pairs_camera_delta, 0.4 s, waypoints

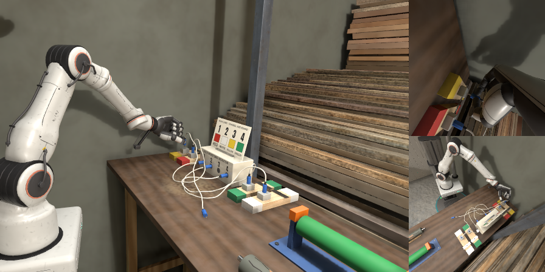R -88 27 1395, 89 41 18, -10 -20 97, 0, tips 26 52 154, 26 79 157, 9 64 89, -14 61 79, -32 59 72. Base. Camera 443, 5 -97 -24

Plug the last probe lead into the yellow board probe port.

position x=+1 y=-2 z=+0 rotation rx=-0.1 ry=+0.0 rz=+0.0 thumb thumb_x=+1 thumb_y=+4 thumb_z=-1 index index_x=+1 index_y=-4 index_z=-2 middle middle_x=+0 middle_y=+0 middle_z=+0 ring ring_x=+0 ring_y=+0 ring_z=+0 little little_x=+1 little_y=+0 little_z=+0 | base forward=+0 left=+0 turn_left=+0.0
